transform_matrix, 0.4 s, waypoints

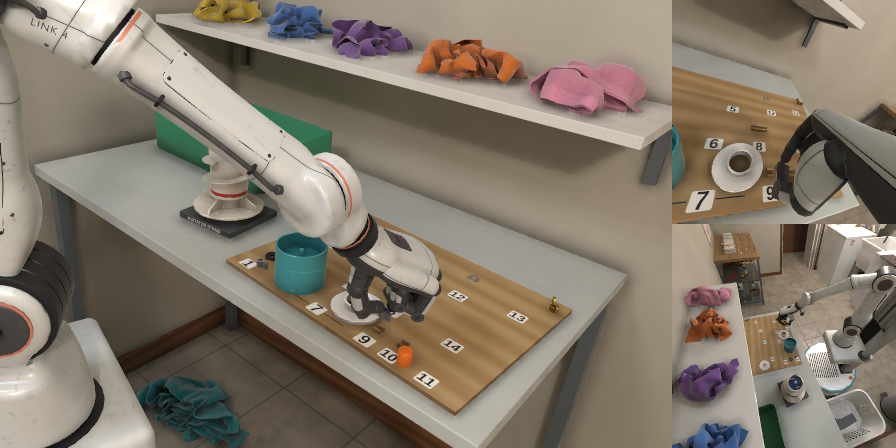R 547 -125 52, 11 15 -98, 96 -29 6, 0, tips 24 52 155, 26 79 157, 9 63 90, -14 60 81, -31 59 73. Base. Camera 19 -666 572, 54 71 -44, 82 -57 8
matrix: 0.274 0.956 0.106 0.547 0.946 -0.288 0.152 -0.125 0.176 0.058 -0.983 0.052; gripper: 0.000; thumb: 0.024 0.052 0.155; index: 0.026 0.079 0.157; middle: 0.009 0.063 0.090; ring: -0.014 0.060 0.081; little: -0.031 0.059 0.073
base: 0.000 0.000 0.000

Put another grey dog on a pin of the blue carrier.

matrix: 0.223 0.971 0.091 0.534 0.958 -0.236 0.163 0.002 0.180 0.050 -0.982 0.119; thumb: 0.025 0.056 0.153; index: 0.027 0.074 0.155; ring: -0.015 0.060 0.081; little: -0.030 0.058 0.073
